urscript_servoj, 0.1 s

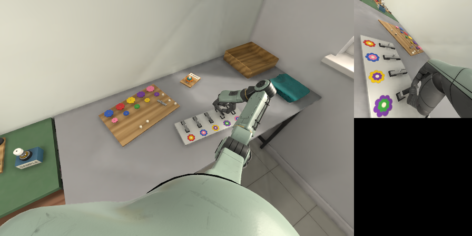R joints 10 43 60 44 -103 -86, 712 32 38, 3 11 -99, 7 99 11, 0, tips 23 45 128, 25 65 131, 8 54 76, -13 51 68. Torso joints 570. Base. Head 24 54. Camera 97 30 740, 54 24 -81, 41 -91 0
servoj([0.1809, 0.7511, 1.0450, 0.7762, -1.7902, -1.5023])
rq_move(255)
set_thumb([0.023, 0.045, 0.128])
set_index([0.025, 0.065, 0.131])
set_middle([0.008, 0.054, 0.076])
set_ring([-0.013, 0.051, 0.068])
set_torso([0.570])
set_base([0.000, 0.000, 0.0000])
set_head([0.4201, 0.9438])

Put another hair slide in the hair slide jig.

servoj([0.1890, 0.7467, 1.0263, 0.7984, -1.7767, -1.5563])
set_thumb([0.024, 0.052, 0.125])
set_index([0.026, 0.058, 0.127])
set_ring([-0.013, 0.050, 0.068])
